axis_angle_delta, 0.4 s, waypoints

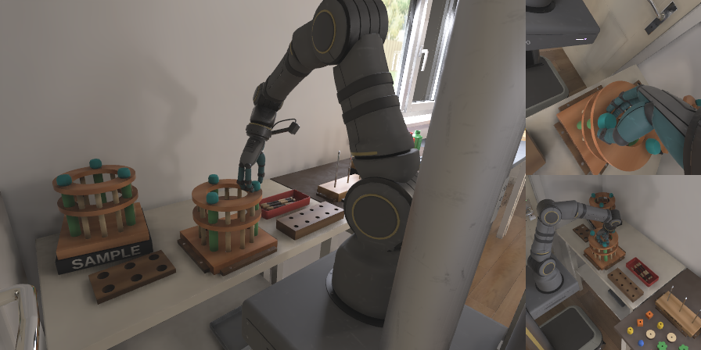R 414 -22 171, 6 -21 -98, -24 95 -22, 30, tips 13 18 104, 20 61 105, 5 60 105. Base. Camera -122 392 442, 73 -60 -34, -62 -78 3

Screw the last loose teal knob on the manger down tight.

position: -0.1 -0.2 0.0; rotation: 0.00 0.01 1.00 55.7; gripper: 2.9; thumb: -0.1 0.0 0.0; index: 0.0 0.0 0.0; middle: 0.0 0.0 0.0
base: 0.0 0.0 0.0
